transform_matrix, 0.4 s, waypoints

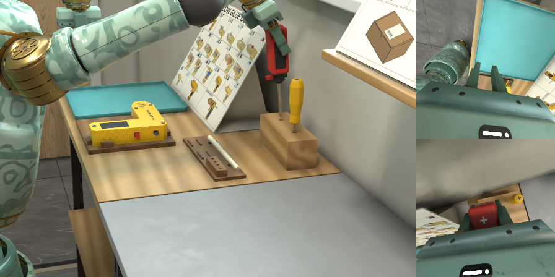R 696 -255 250, 47 -18 -86, -38 -93 -1, 42. L 443 259 160, 0 0 -100, 94 -33 0, 25. Base. Camera -347 -1388 616, 56 75 -36, 81 -59 2
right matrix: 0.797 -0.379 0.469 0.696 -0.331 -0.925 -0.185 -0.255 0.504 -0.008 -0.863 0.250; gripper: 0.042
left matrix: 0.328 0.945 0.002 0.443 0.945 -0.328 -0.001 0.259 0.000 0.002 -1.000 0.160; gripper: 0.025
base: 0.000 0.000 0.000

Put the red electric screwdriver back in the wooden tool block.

right matrix: 0.797 -0.379 0.470 0.698 -0.331 -0.925 -0.185 -0.256 0.505 -0.008 -0.863 0.241; gripper: 0.032
left matrix: 0.319 0.948 0.000 0.443 0.948 -0.319 -0.003 0.258 -0.003 0.001 -1.000 0.160
